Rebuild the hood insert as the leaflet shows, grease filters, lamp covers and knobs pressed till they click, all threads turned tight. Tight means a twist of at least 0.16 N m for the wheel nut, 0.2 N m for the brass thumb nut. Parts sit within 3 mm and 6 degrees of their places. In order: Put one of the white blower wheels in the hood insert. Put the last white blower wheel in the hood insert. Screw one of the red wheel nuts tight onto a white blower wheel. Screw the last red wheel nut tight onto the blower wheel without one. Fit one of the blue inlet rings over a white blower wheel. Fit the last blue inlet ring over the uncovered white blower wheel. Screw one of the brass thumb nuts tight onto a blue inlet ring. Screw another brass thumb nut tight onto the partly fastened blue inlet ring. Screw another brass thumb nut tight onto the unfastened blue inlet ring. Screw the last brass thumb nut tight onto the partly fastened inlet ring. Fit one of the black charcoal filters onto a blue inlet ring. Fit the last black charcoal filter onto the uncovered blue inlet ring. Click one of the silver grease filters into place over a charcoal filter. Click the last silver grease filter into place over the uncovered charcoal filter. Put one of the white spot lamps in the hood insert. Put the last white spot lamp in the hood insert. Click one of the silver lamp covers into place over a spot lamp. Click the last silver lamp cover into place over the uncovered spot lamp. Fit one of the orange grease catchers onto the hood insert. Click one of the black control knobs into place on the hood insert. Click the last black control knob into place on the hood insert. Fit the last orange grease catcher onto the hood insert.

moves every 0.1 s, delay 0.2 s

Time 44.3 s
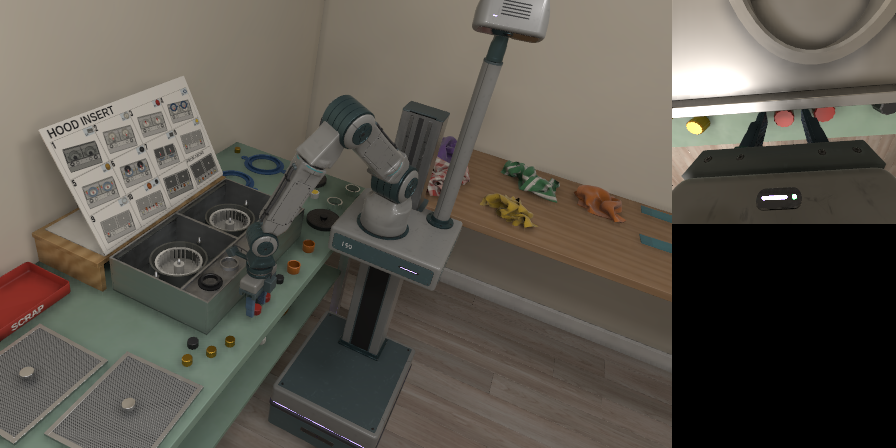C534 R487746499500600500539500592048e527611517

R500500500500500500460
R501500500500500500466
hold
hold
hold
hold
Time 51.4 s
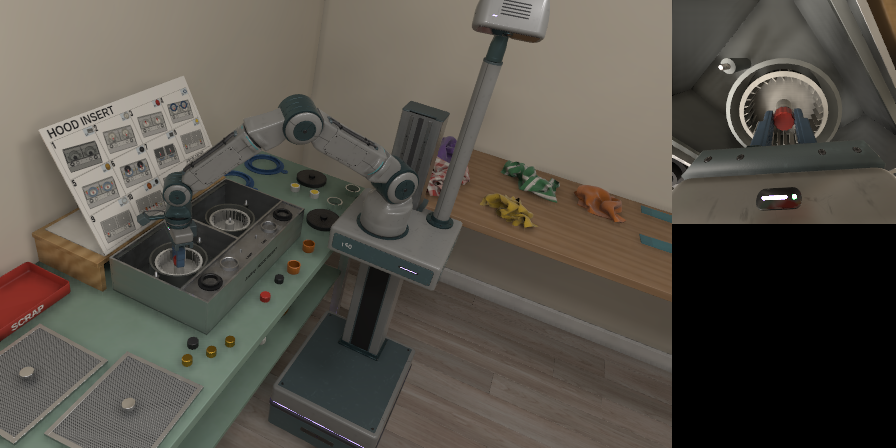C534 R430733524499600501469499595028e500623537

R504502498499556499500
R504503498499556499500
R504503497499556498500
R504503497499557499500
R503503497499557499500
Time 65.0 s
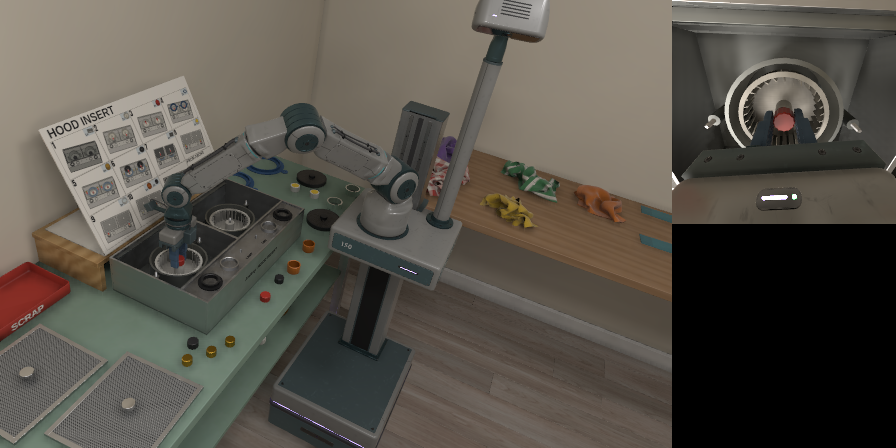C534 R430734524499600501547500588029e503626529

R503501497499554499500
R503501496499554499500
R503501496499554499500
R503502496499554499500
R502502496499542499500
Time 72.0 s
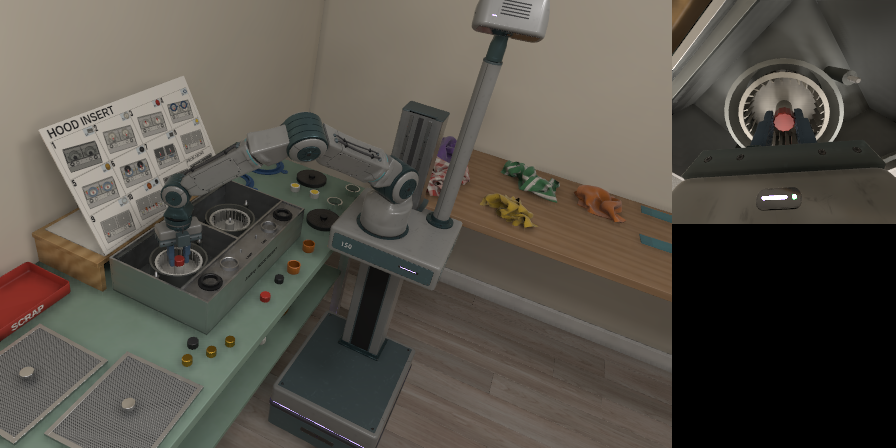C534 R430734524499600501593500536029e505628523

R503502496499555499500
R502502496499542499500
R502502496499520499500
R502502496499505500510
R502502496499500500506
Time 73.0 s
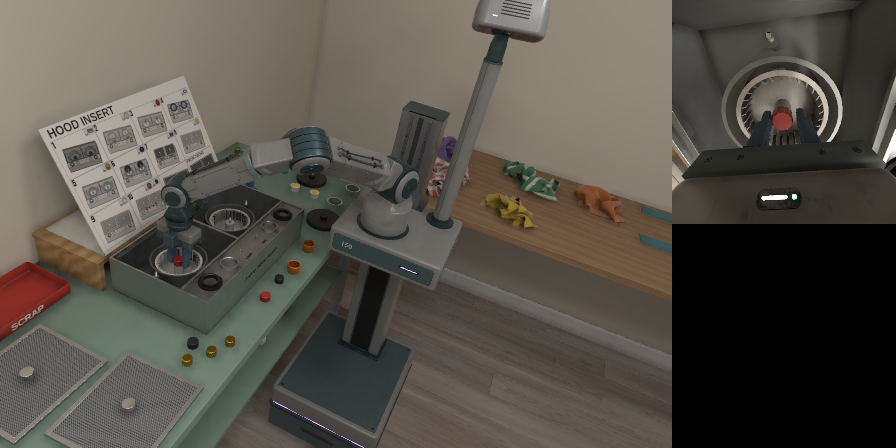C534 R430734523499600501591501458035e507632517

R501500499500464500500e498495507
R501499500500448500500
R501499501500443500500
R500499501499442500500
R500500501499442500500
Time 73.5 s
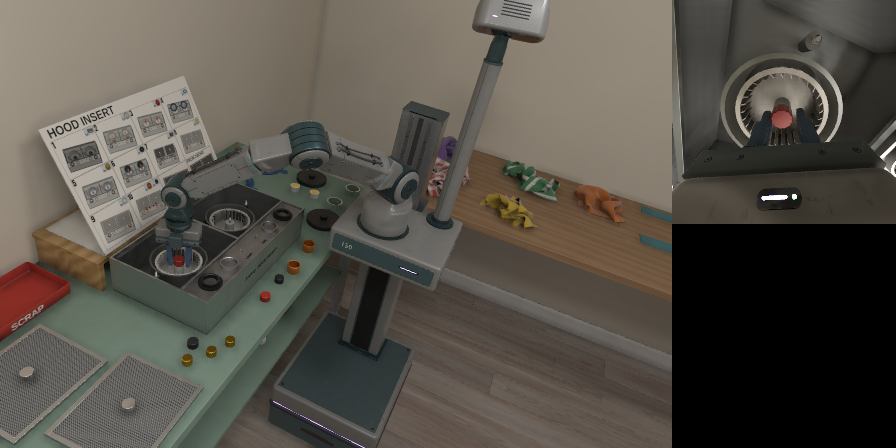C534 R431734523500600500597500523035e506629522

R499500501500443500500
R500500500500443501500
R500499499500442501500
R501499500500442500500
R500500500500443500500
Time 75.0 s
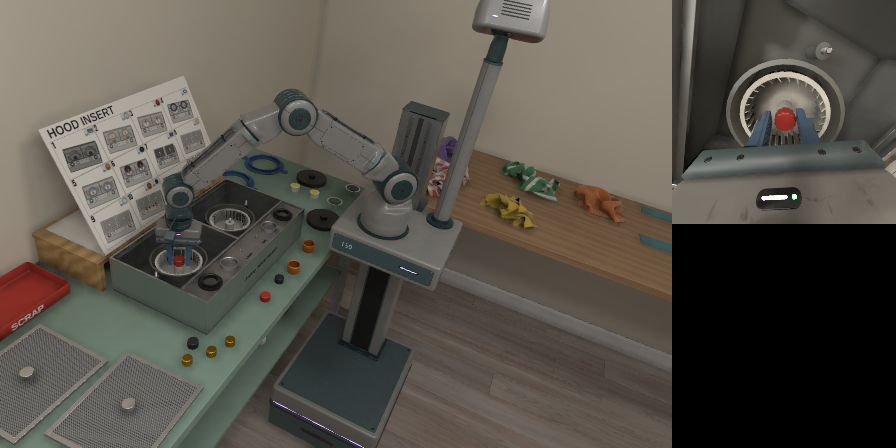C534 R431734523500600500405500469035e495623551

R500500500499443500500
R500500500499442500500
R500500501500442501500
R500500500500456501500
R500500500500479500500
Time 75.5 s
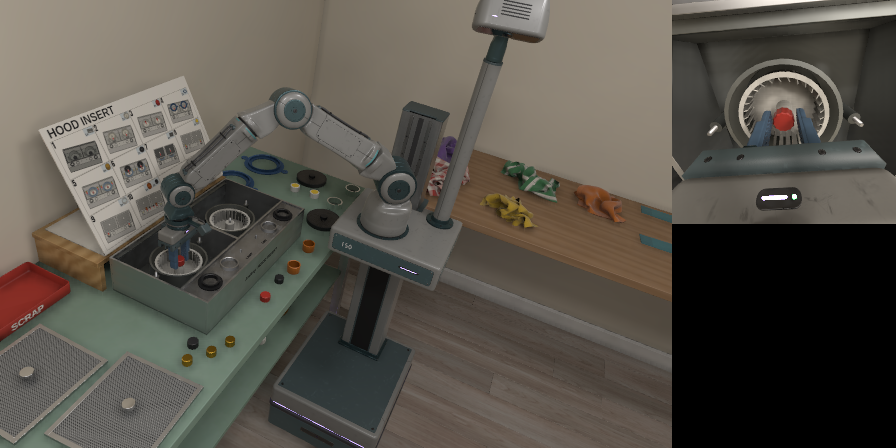C534 R431734523500600500483500402035e492625561

hold
hold
R500500500500500500465
hold
hold
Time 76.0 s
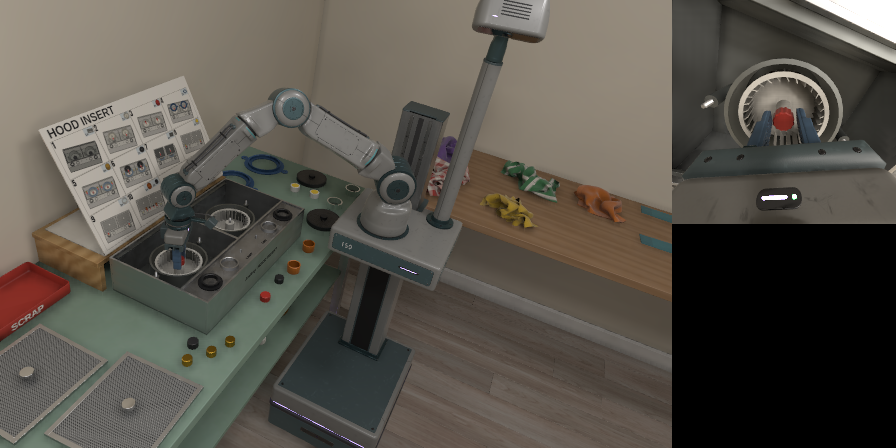C534 R431734523500600500502500400029e491625562

hold
R500500499500504500500
R500500499500524500500
R500500499500545500500e506494483
R500500499500555500500
R500500499500557500500
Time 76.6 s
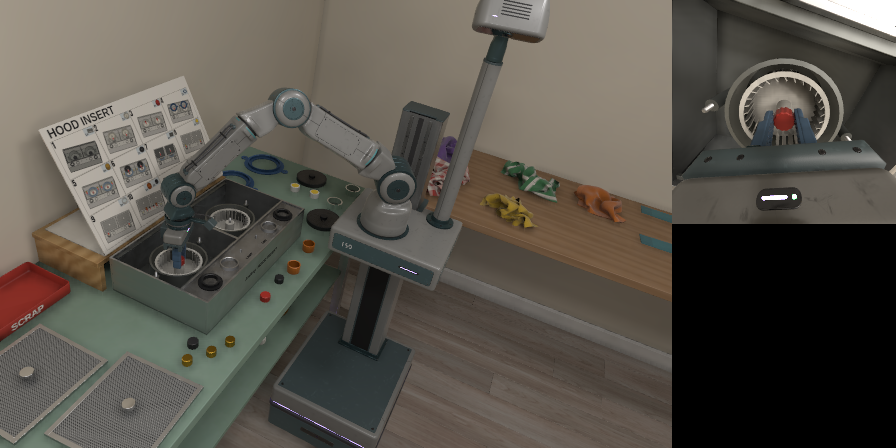C534 R431734523500600500478500403029e492624559

R501500499500557500500
R501500500500557500500
R501500500500557499500
R501500500500558499500
R502500500500558499500
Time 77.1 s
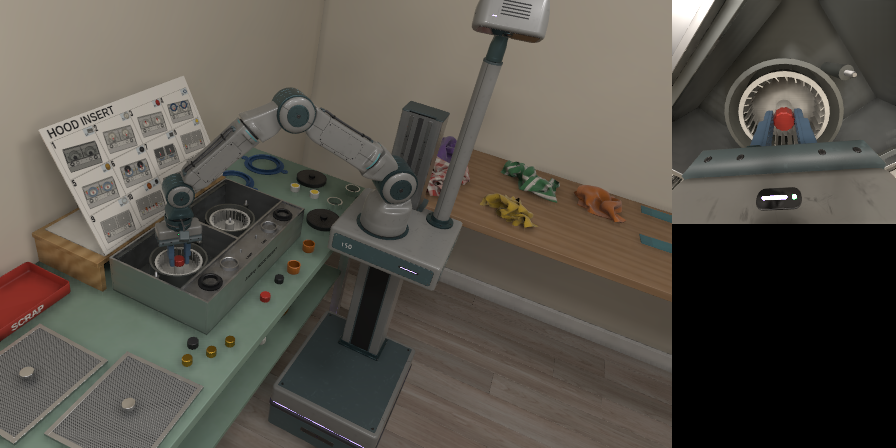C534 R430734523500600500404500472029e496622549

R502500499500557499500
R503500499500557499500
R503500499500557499500
R503501499500557499500
R503501499499557499500
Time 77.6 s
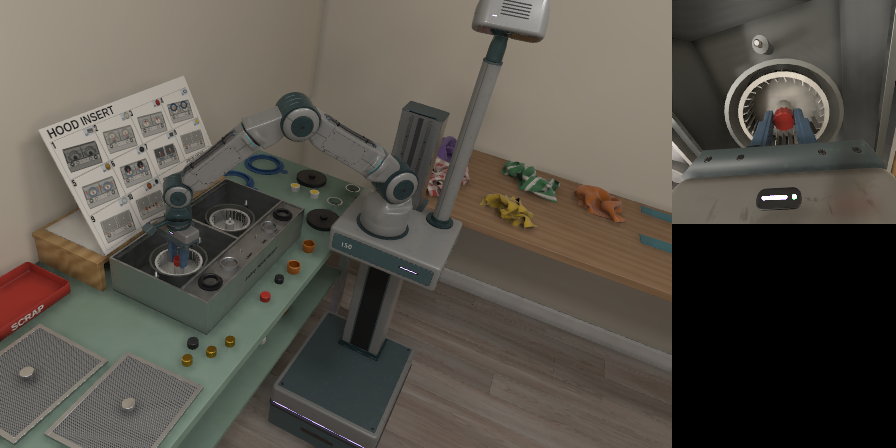C534 R430734523499600500430499571029e499623539

R504501499499557499500
R504501498499557499500
R504501498499557499500
R504501497499555499500
R504501497499547499500
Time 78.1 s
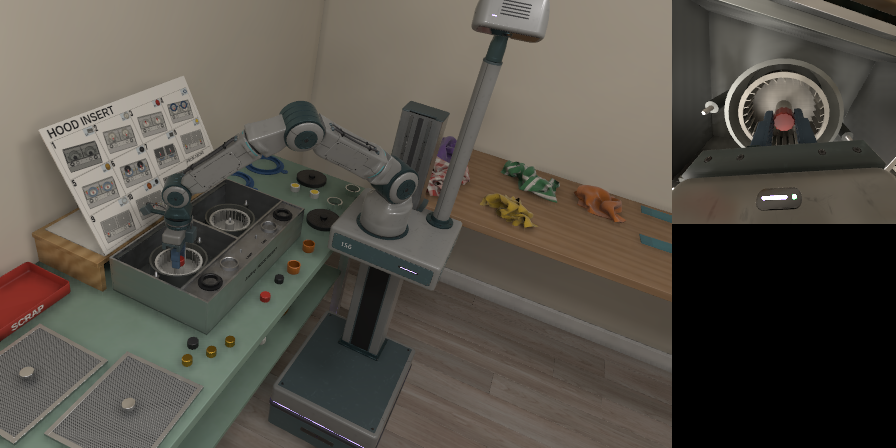C534 R430734524499600501529500596029e503625530

R504501497499538499500
R503501497499529499500
R503501496499522499500
R503501496499517499500
R503501496498513499500
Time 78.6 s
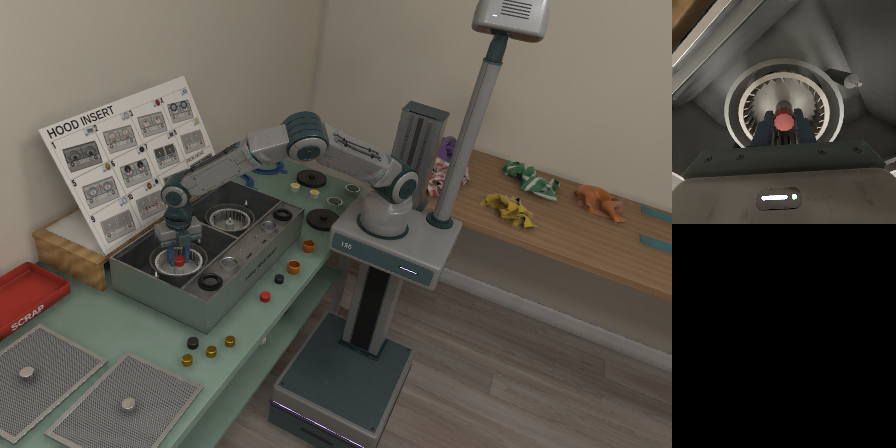C534 R430734524499600501586500551029e504628525

R503501496498507499500
R503501496499502500500
hold
hold
R503501496499513500500
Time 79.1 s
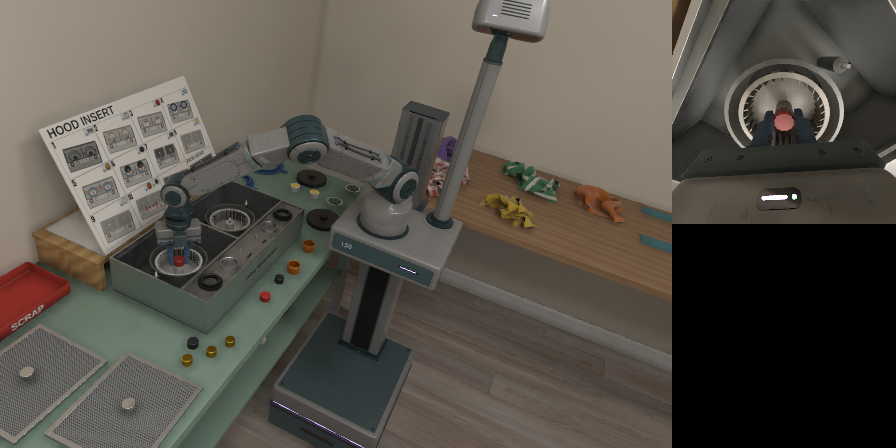C534 R430734524500600501593500536029e505628524

R503501496499525499500e504505490
R503501496499518499500
R503501495499506500500
hold
hold
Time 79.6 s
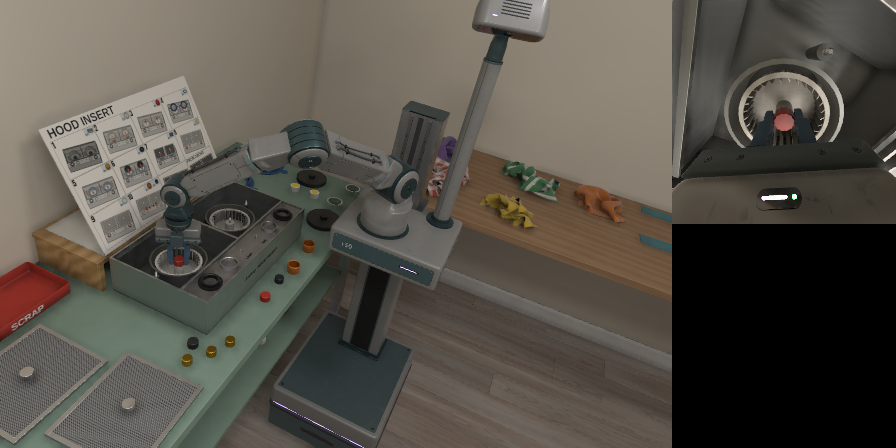C534 R430734524500600501599500512029e506630521

R503501495499513500500
R503501495499524500500
R502501495499518500500
hold
hold
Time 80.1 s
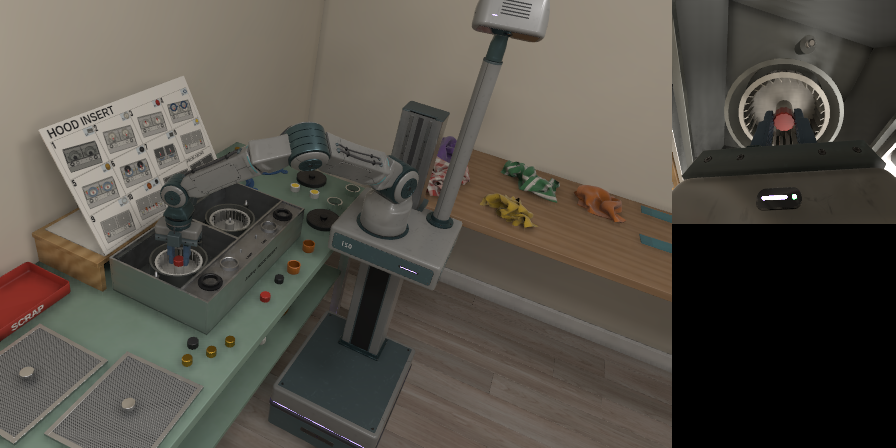C534 R430734524500600501599500488029e506631519

R502501496499522499500
R502501495499540500500
R502501495499530500500
hold
hold
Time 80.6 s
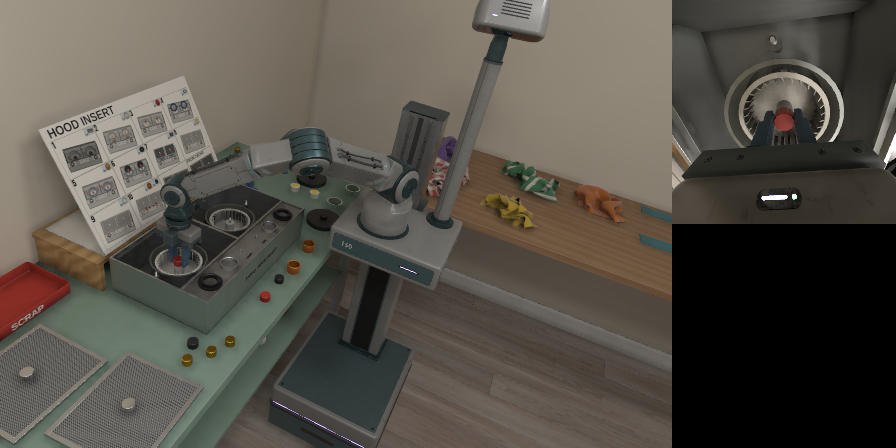C534 R430734524500600501587501451029e507633517

hold
R502501496499522499500
R502501496499540499500
R502501496499530499500
R502501496499511499500
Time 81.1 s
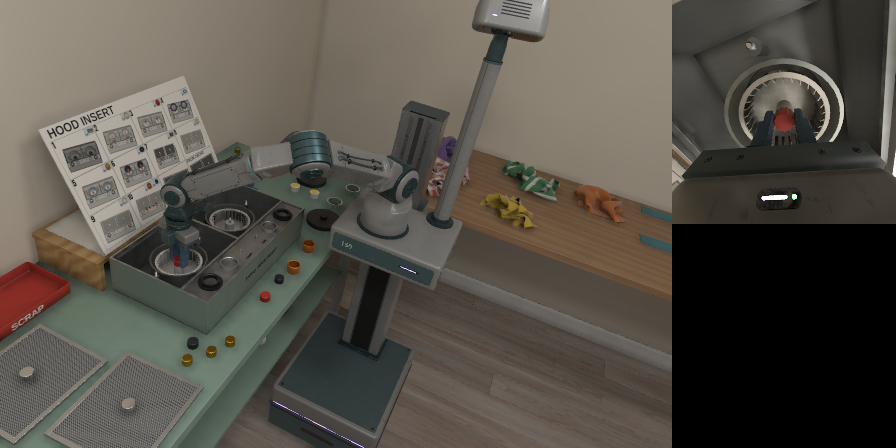C534 R430734524500600501573501432029e508633516

hold
hold
R502502496499521499500
R502502496499540499500
R502502496499530499500
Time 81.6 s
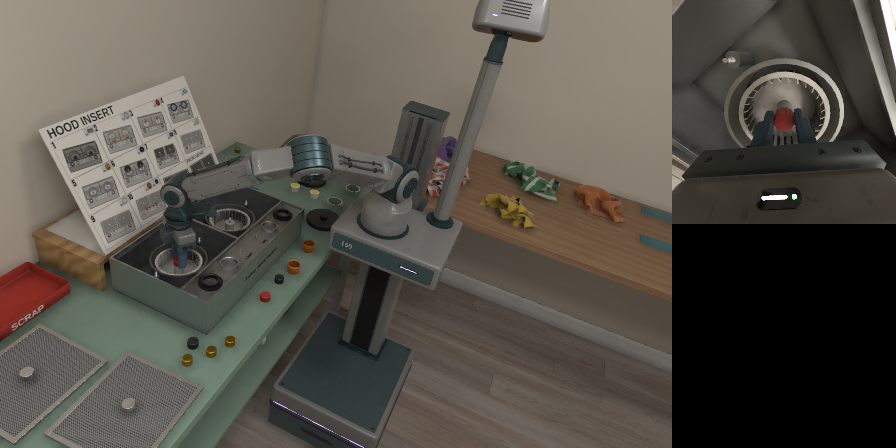C534 R430734524500600501549501413029e509636513

R501502496499511499500
hold
hold
R500500499500500500500
hold
hold
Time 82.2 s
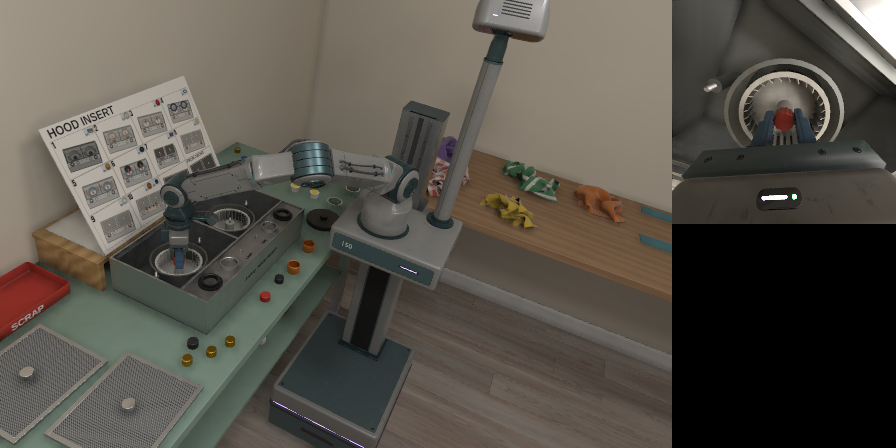C534 R430734524500600501523501403029e509637512

R500500499
R500500500500500500500
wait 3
R500500500500500500510
R500500500500500500506
R500500500500499500500
R501500499499484499500
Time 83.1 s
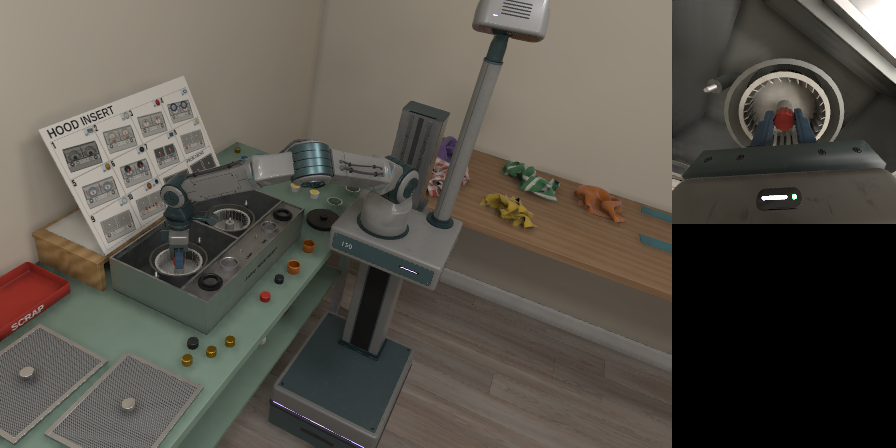C534 R430734524500600501522501403037e509637512

R501501498499463499500
R501501498499450500500
R501501498499447501500
R500500499499447501500
R500500499500446500500
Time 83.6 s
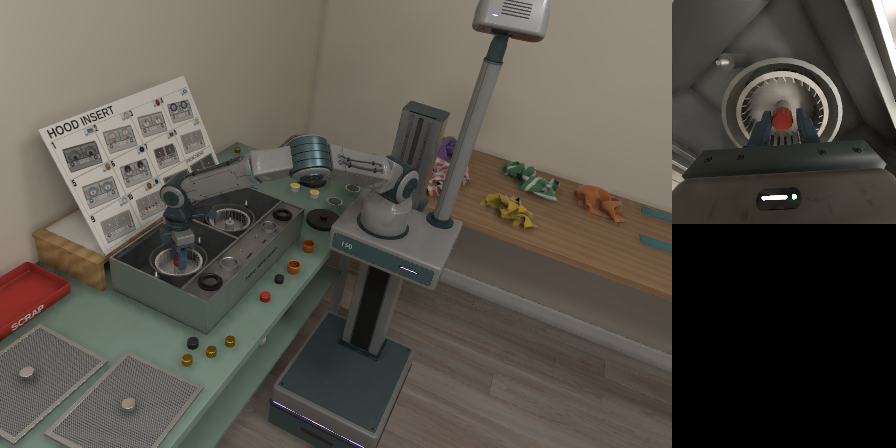C534 R431734524500600500571500429035e507633516

R500500499500446500500
R501500500500447500500
R500499500500447501500
R500499501500447501500
R500500501499447500500
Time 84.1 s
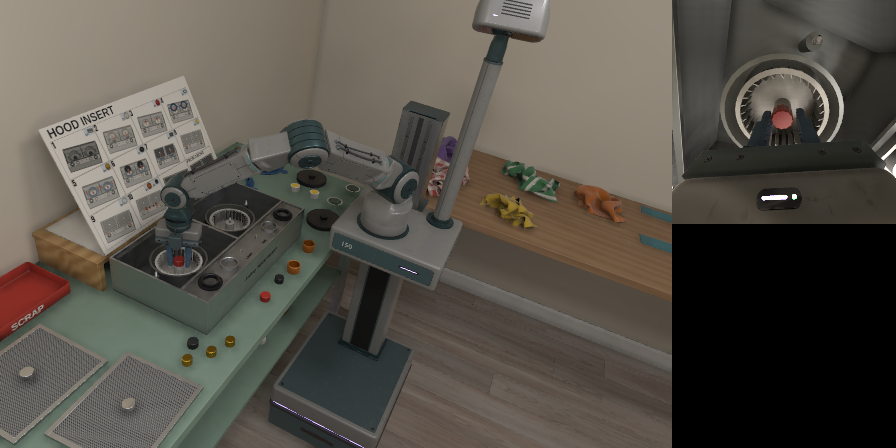C534 R431734523500600500598500521035e505628523

R500500501500446500500
R500500500500446500500
R500499500500447500500
R499499501500447500500
R500500501500447500500
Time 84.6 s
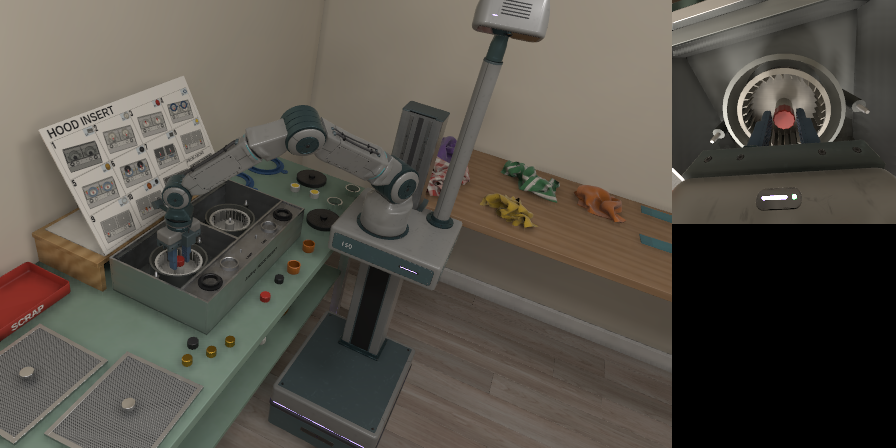C534 R431734523500600500535500594035e502624532

R501500500499447500500
R501499500499447500500
R500499500500447501500
R499500499500447501500
R500500500500460500500
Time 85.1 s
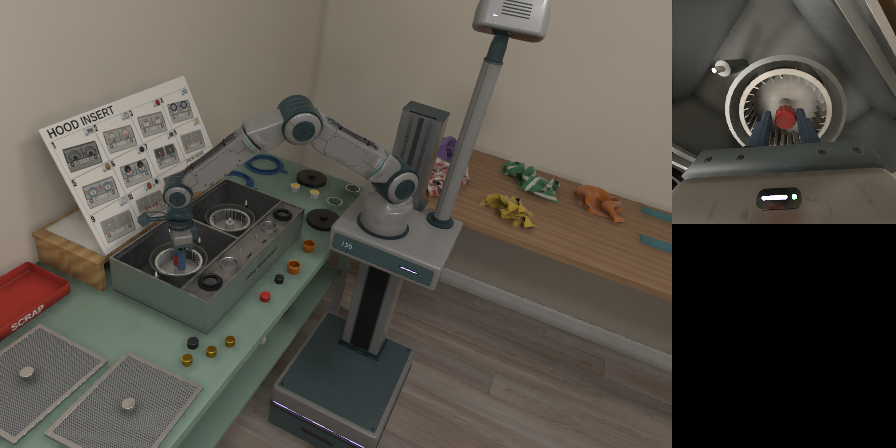C534 R431734523500600500440500580035e498622541

R500500500500482500500
R500500500500496500500
hold
R500500500500501500465
hold
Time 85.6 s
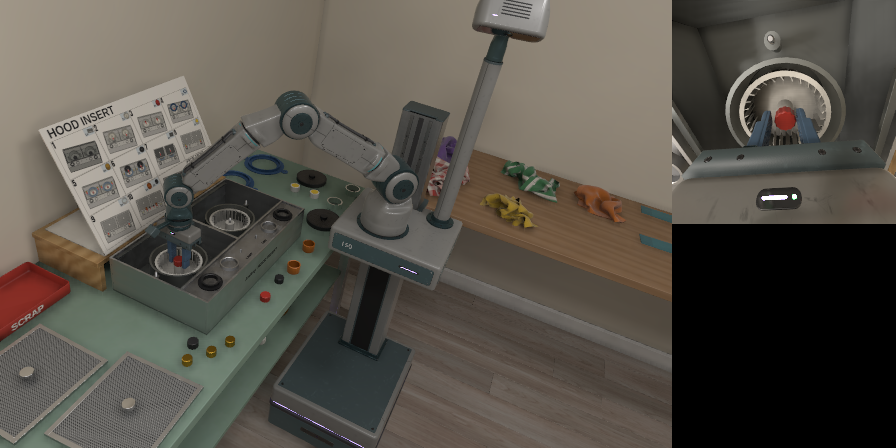C534 R431734523500600500411500545035e497622545

R501500500500500500500
hold
hold
R502500499500514499500e503501492
R502500499500535499500
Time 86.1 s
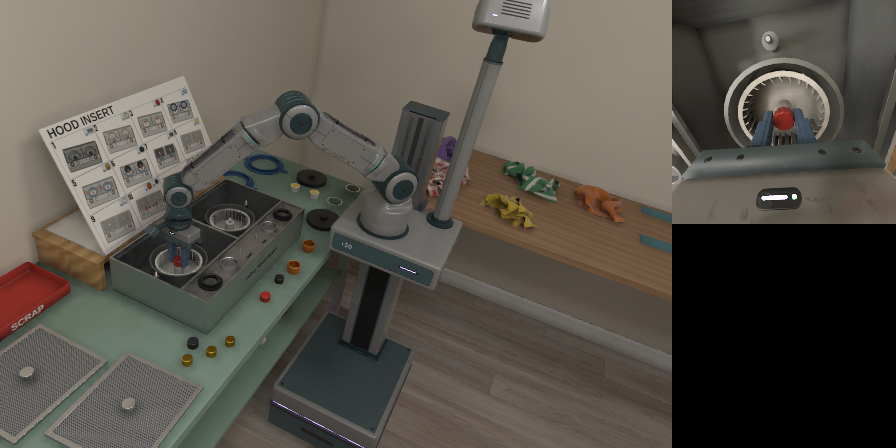C534 R430734523500600500411500545029e497622545

R502500498500535499500
R503500498500518499500
hold
hold
R503500498500523499500
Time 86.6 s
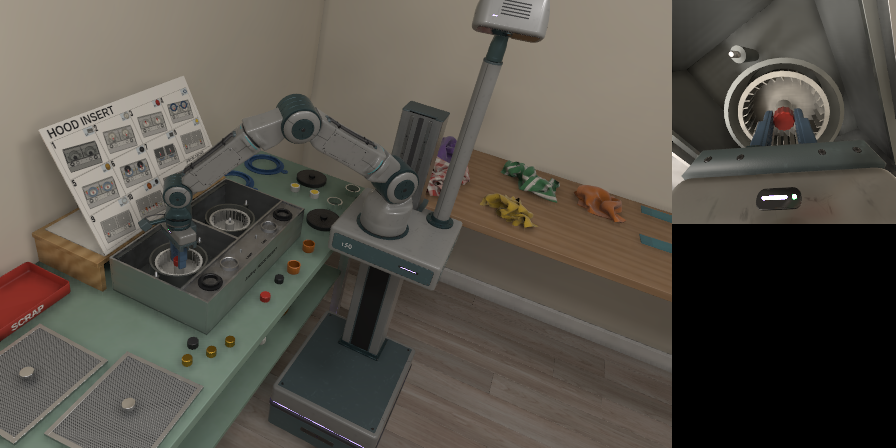C534 R430734524500600500435499576029e499623540

R503500498500542499500
R503500498500531499500
R503500498500512499500
hold
hold
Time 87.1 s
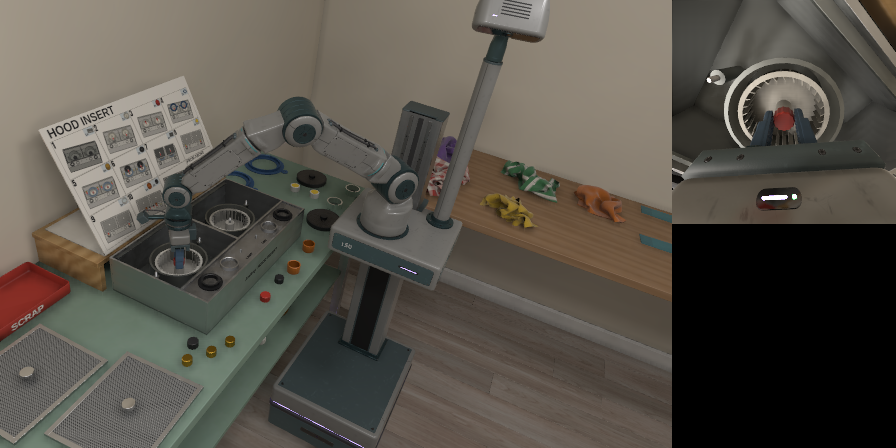C534 R430734524499600500468500595029e500623537

R503501498499522499500
R503501498499541499500
R503501498500531499500
R503501498500512499500
hold
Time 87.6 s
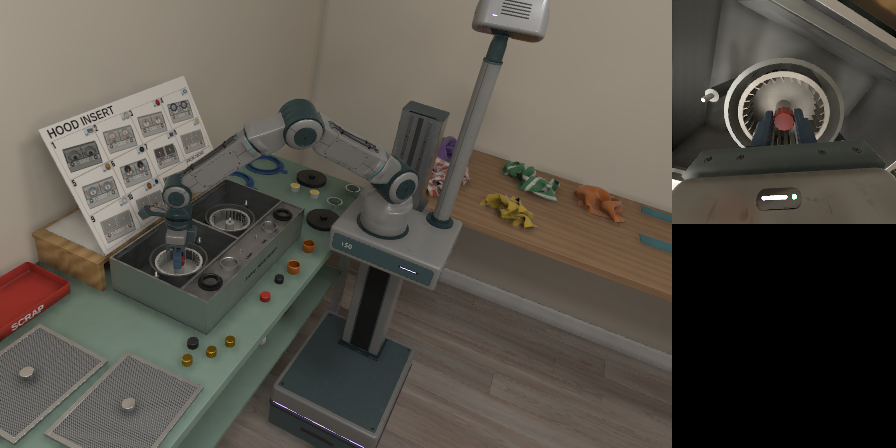C534 R430734524499600500499500600029e501624534

hold
R503501498499522499500
R503501498499541499500
R503501497499532499500
hold
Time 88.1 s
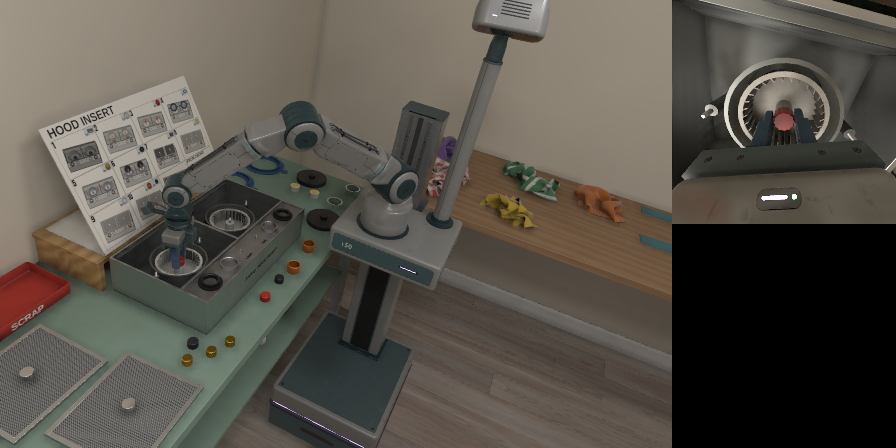C534 R430734524499600500521500598029e502624532

hold
hold
R500500500500500500500
hold
hold
hold
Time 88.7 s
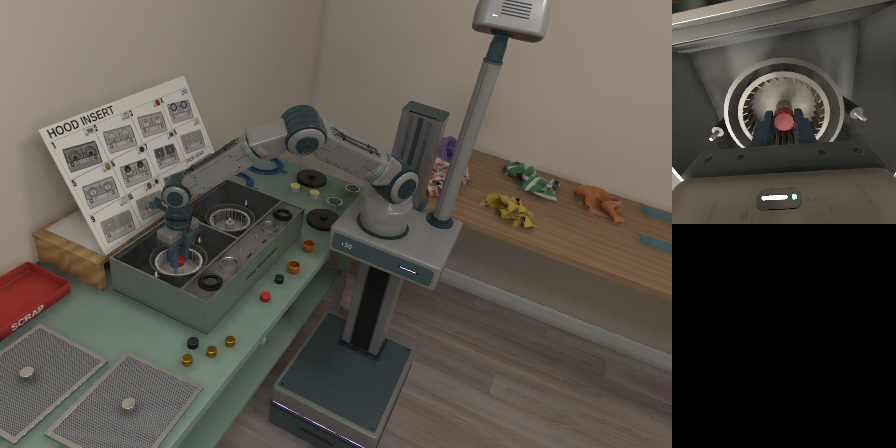C534 R430734524499600501546500589029e503625530

R501500499500500500513
hold
hold
hold
R500496501500501500500
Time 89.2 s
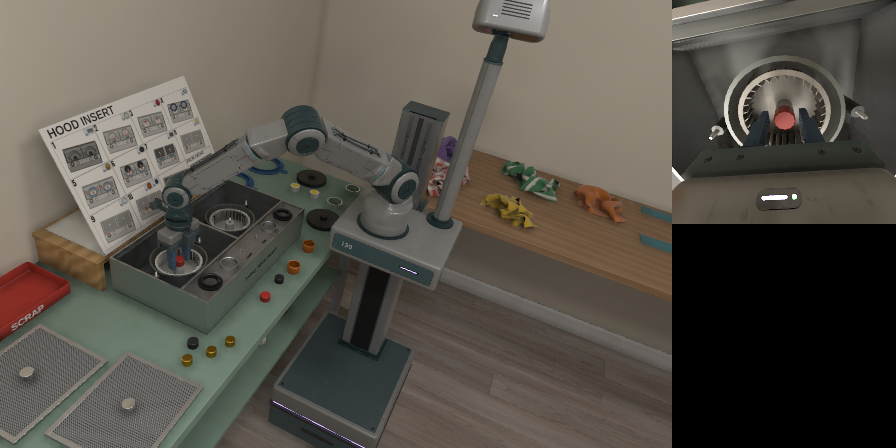C534 R430734524499600501546500589042e503625530

R501488500499502499500
R502478499
R501470500
R506467498500495500500
R518470496500483500500
R528477495500470500507
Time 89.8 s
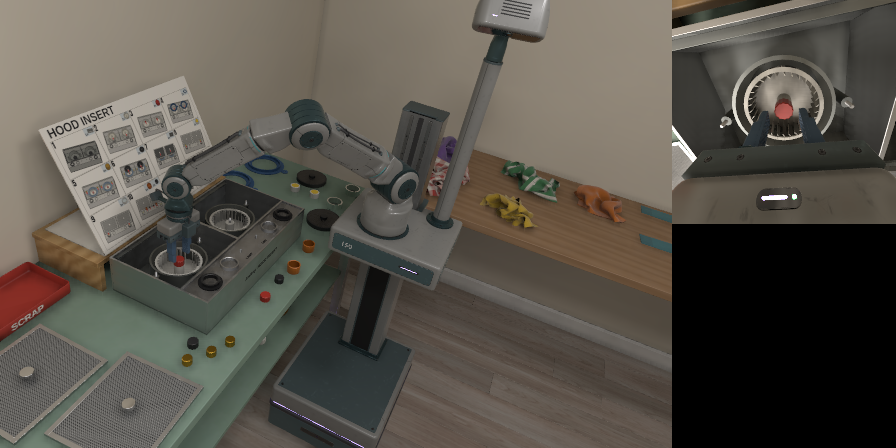C534 R431724524500600500547500588042e507618531

R533484494500461500500
R533490494500456500500
R532494494500455500500
R530496495500454500500
R528498495500454500500
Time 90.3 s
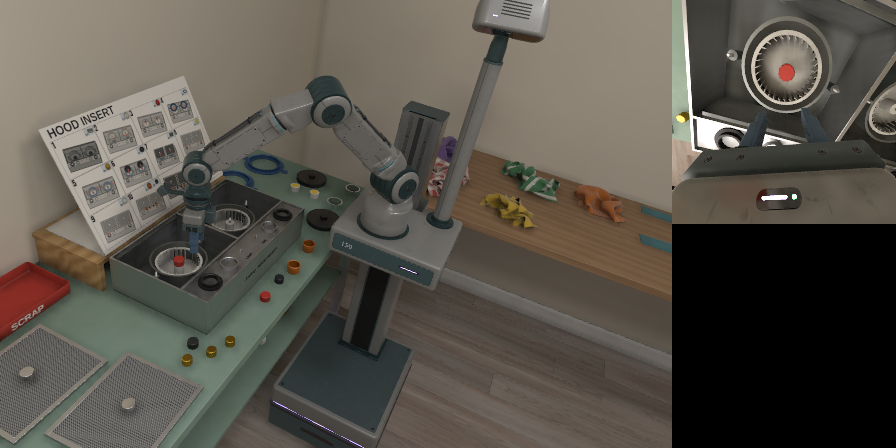C534 R446714521500600500485500599049e517604537

R527499495500454500500
R527499494500455500500
R527499495500455500500
R526500495500454500500
R527500495500454500500
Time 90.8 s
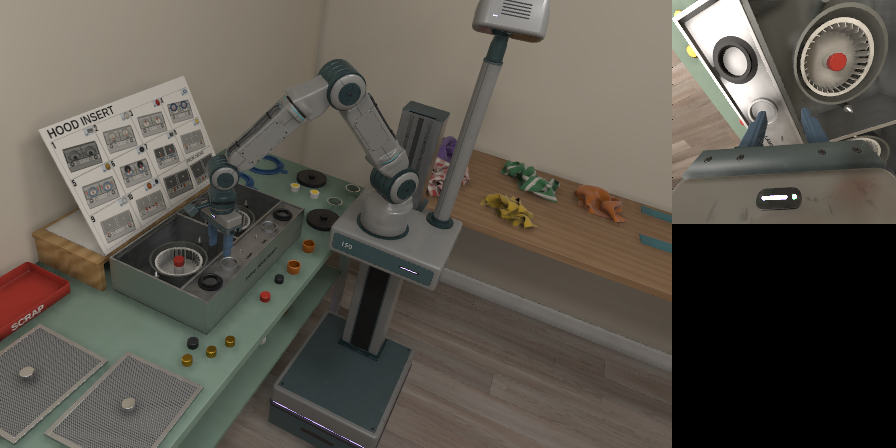C534 R460714518500600500420500560049e522598543

R529500494500454500500
R531500494500455500500
R534501493500455500500
R536504493500458500500
R538512493500465500500
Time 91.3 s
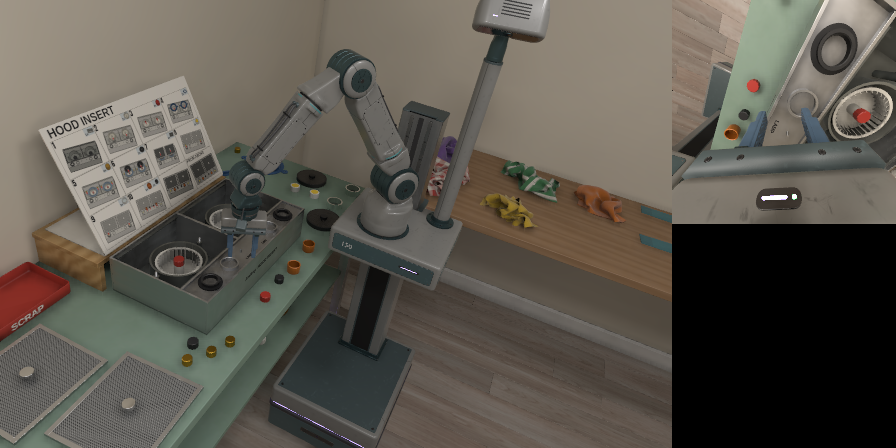C534 R477714515500600500405500470049e528591550

R533524494500476500500
R520535495500488500500
R508539498
R502532500
R501521500
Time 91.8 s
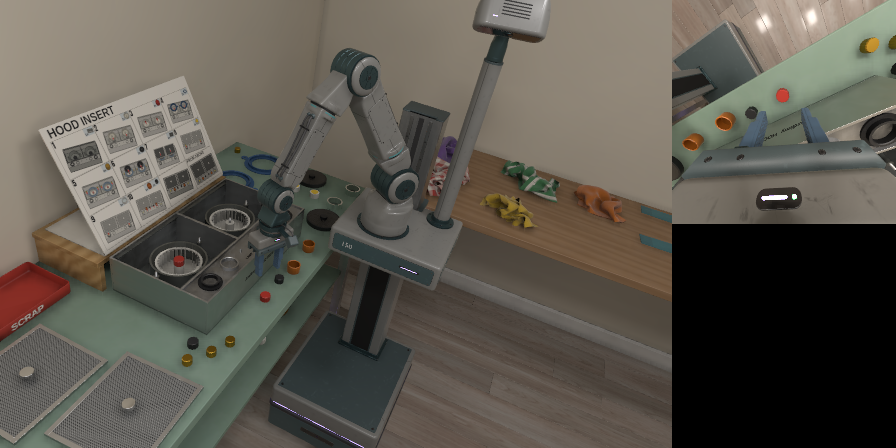C534 R493725512500600500428500430049e525595545

R500509500
hold
hold
hold
R500508501
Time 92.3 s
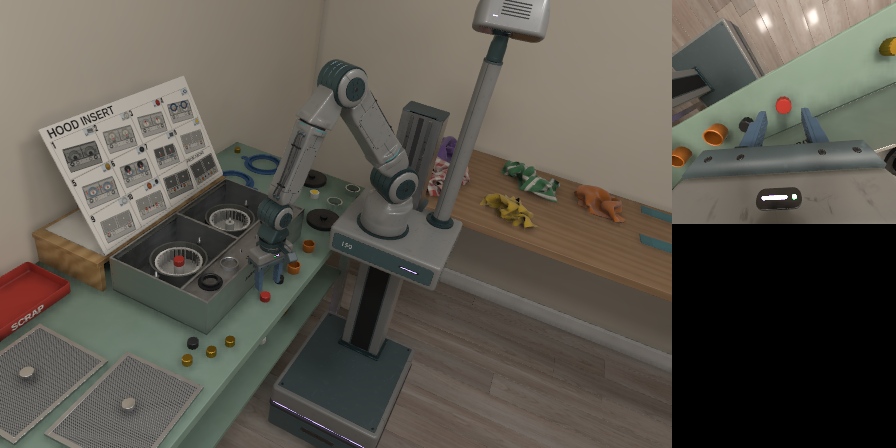C534 R493733512500600500428500430049e522598543

R499516502
R499520502
R498520502
R499518502
R500514501
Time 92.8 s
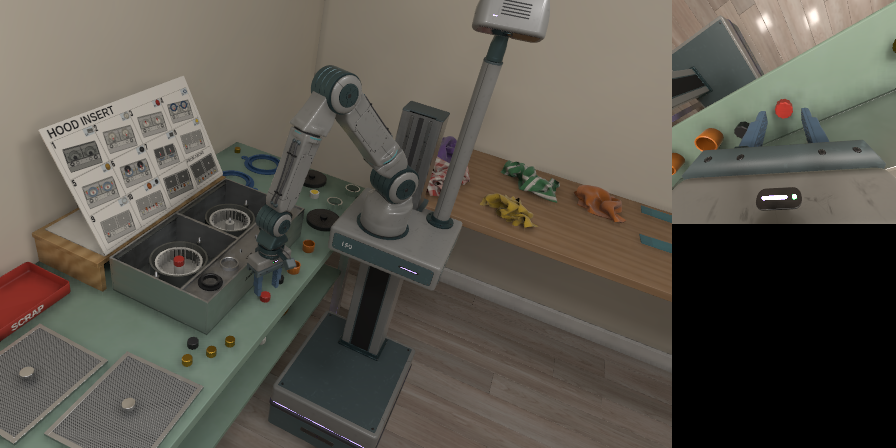C534 R492741512500600500428500430049e518602539

R500511500
R500510500
R500506500
R500502500
R500500500
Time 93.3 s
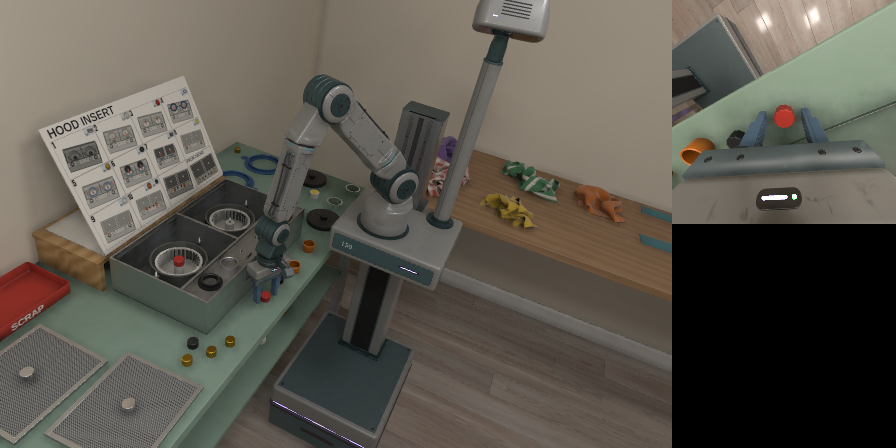C534 R492747513500600500428500431049e515606536

R500500500500500500460
R500500500500500500460
R500500500500500500460
hold
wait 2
R500491500
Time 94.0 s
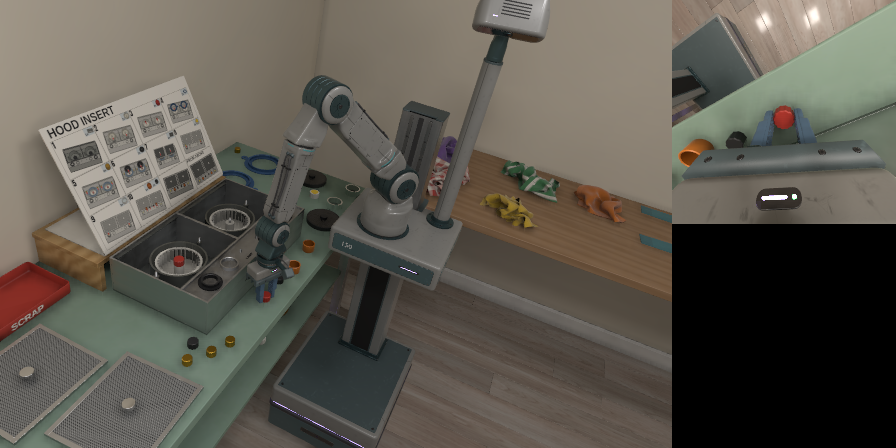C534 R492747513500600500428500431028e515607536

R500480500
R500467500
R500456500
R500447501
R499445503
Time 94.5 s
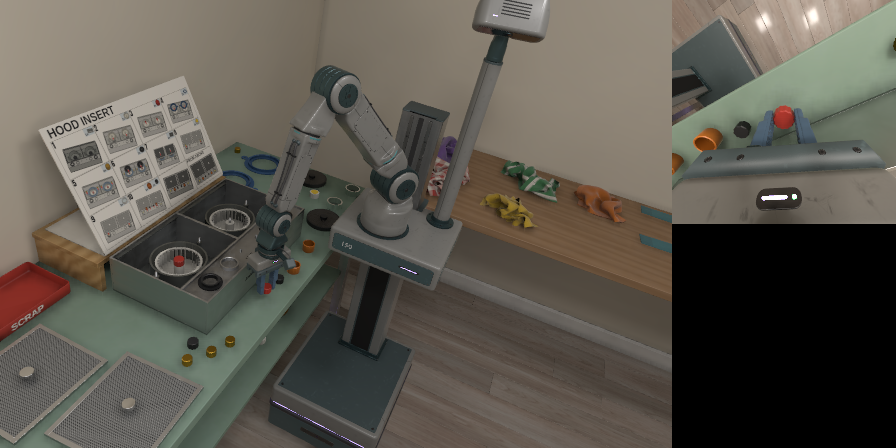C534 R492734512500600500428500430028e521598543

R495454511
R489467521500499500500
R481482535500498500500
R475493546500497500500
R471499552500496500500
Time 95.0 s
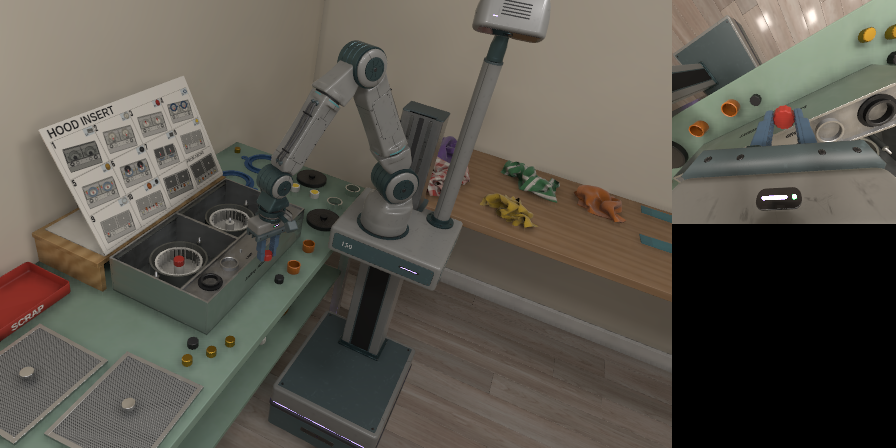C534 R487713521499600500429500429028e533587557

R470500555500496500500
R470500555501495500500
R470500555501495500500
R470503555500495500500
R470505555500495501500
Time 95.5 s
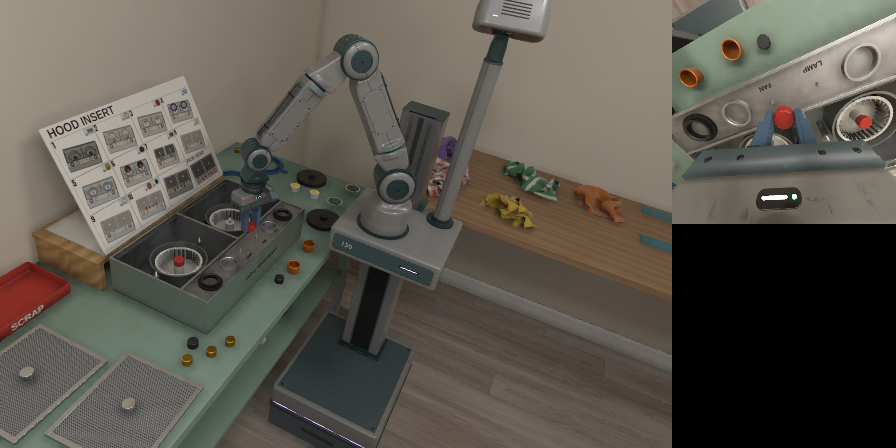C534 R472712550500600500435500424028e527589570

R471510554500495501500
R473515551500496500500
R479523540501497500500
R486527527501498501500
R493525513
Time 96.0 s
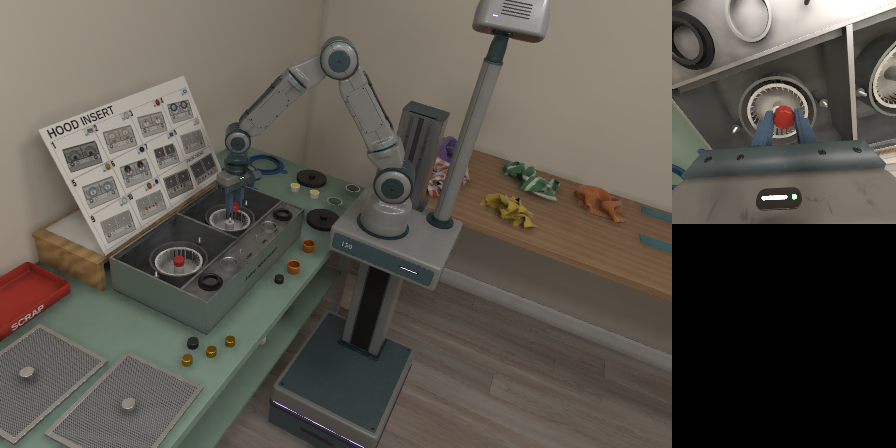C534 R457719577501600500442500419028e517596583

R497519505
R499510500
R500503499500500500500
hold
hold
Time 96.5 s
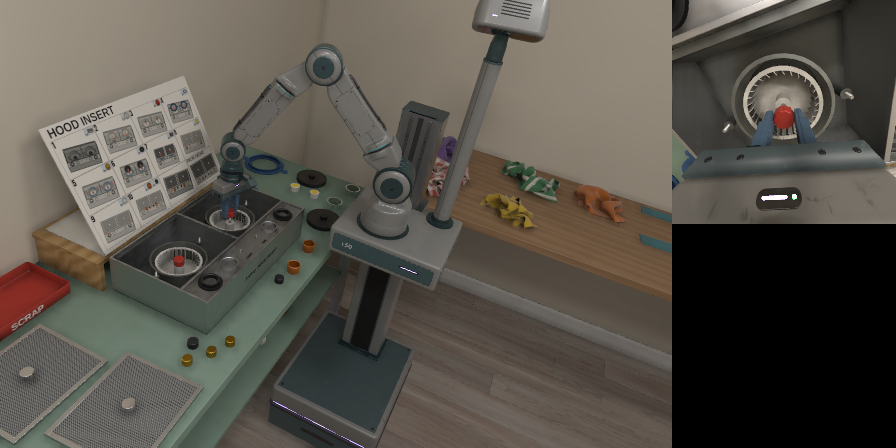C534 R455728581500600500443500418028e511601585

hold
R502500499
R503501499
R502503499
R501505500
R500506500
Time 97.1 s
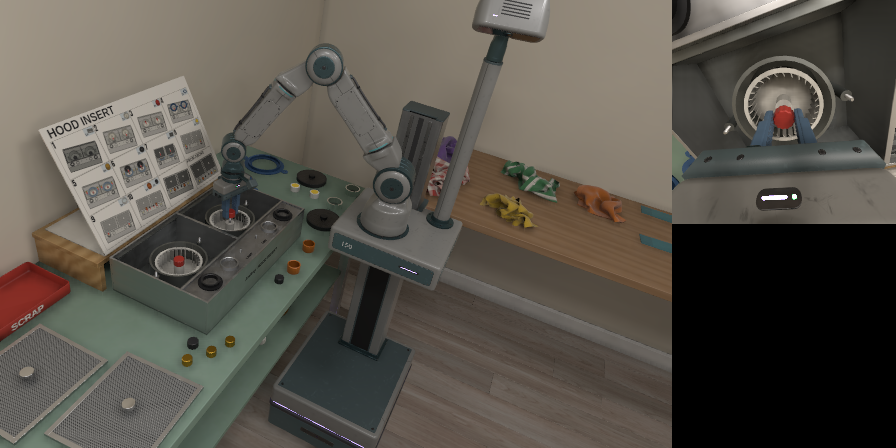C534 R456728581500600500443500418028e511601585

R500506500
R500505500
R501505500e497502497
R501505500e497502497
R500505499e497503499
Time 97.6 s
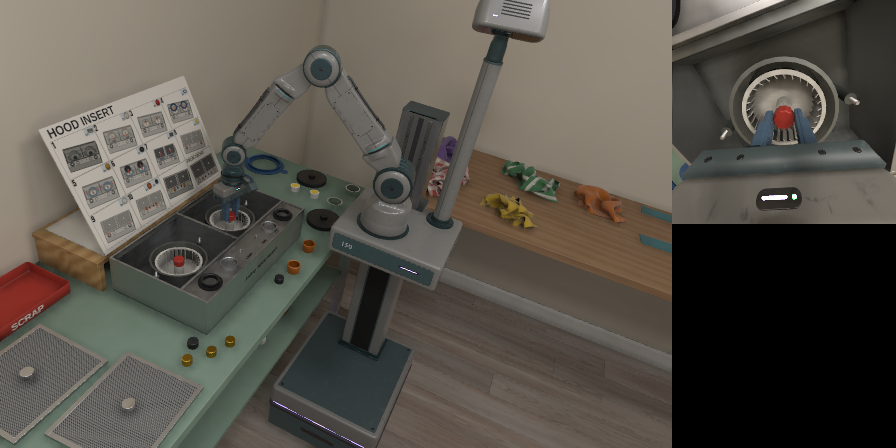C534 R456731581500600500443500418028e510602585

R500505500e496504500
R501505500e497503500
R501504500e498502500
Re498502500
R500500500
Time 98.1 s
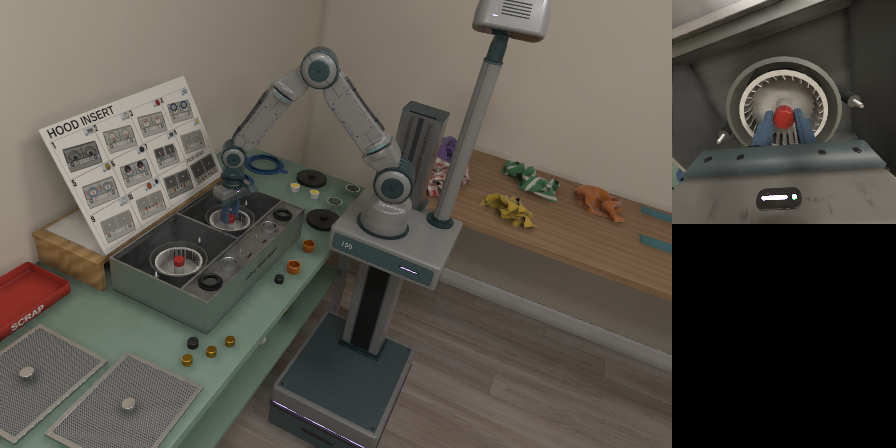C534 R456733581499600500443500418028e508603585

hold
hold
hold
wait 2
R501500500500523499500
R501500500500547499500
